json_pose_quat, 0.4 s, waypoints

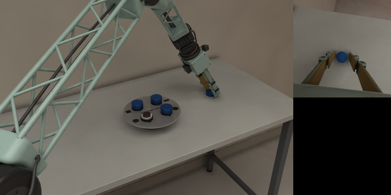R 1077 -406 35, 28 -42 -86, -83 -56 0, 62. Base. Camera -280 -337 787, 85 15 -51, 15 -99 -4
{"arm": {"position": [1.077, -0.406, 0.035], "rotation": [0.122, 0.853, -0.451, 0.230], "gripper": 0.062}, "base": [0.000, 0.000, 0.000]}

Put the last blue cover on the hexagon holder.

{"arm": {"position": [1.077, -0.406, 0.034], "gripper": 0.043}}
